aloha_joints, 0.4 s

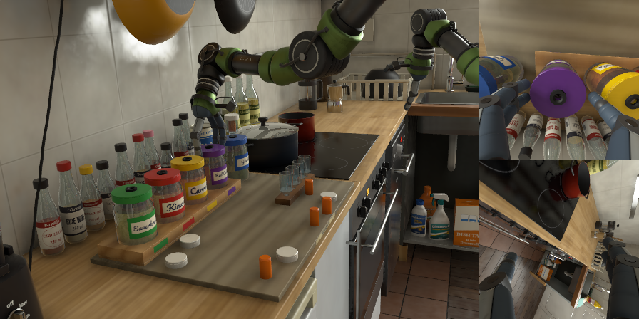R joints 38 -21 142 0 -111 -2, 352 -424 229, 61 -44 -65, 53 -38 76, 126, tips 0 -75 146, 12 74 147, -12 74 147. L joints -11 39 55 -39 -105 -77, 668 173 142, 0 0 -100, -15 99 1, 88, tips 0 54 145, 12 -52 146, -12 -52 146. Torso joints 816. Base. Camera -113 1100 460, 57 -77 -28, -81 -58 -6
[-0.197, 0.677, 0.953, -0.681, -1.840, -1.337, 0.70, 0.000, 0.054, 0.145, 0.012, -0.052, 0.146, -0.012, -0.052, 0.146, 0.656, -0.374, 2.471, 0.005, -1.931, -0.028, 1.00, 0.000, -0.075, 0.146, 0.012, 0.074, 0.147, -0.012, 0.074, 0.147, 0.816, 0.000, 0.000, 0.000]

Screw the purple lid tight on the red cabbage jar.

[-0.196, 0.683, 0.943, -0.679, -1.843, -1.328, 0.64, 0.000, 0.048, 0.145, 0.012, -0.048, 0.147, -0.012, -0.047, 0.146, 0.655, -0.374, 2.470, 0.005, -1.932, -0.027, 1.00, 0.000, -0.075, 0.146, 0.012, 0.074, 0.147, -0.012, 0.074, 0.147, 0.816, 0.000, 0.000, 0.000]
